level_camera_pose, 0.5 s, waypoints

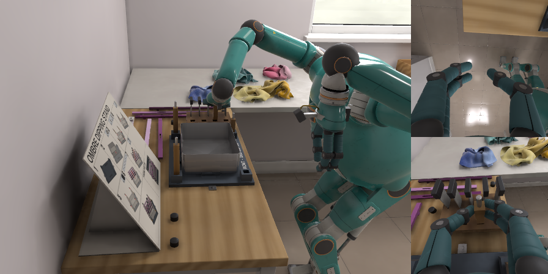R 55 534 1389, -6 56 83, 100 -1 8, 13, tips 0 -15 145, 12 15 146, -12 15 146. L 281 421 748, 0 100 -1, -9 1 100, 26, tips 0 22 145, 12 -21 147, -12 -21 146. Base. Camera 648, 1 44 90, 100 -3 0
R514633597494556583600499508013t500500500i500500500m500500500 L570605437500600499491501600026t500500500i500500500m500500500 B500500500

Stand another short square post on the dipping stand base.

R518619578470557576593499537000t500509497i500492497m500492497 L570605437500600499491501600027t500499500m500501500
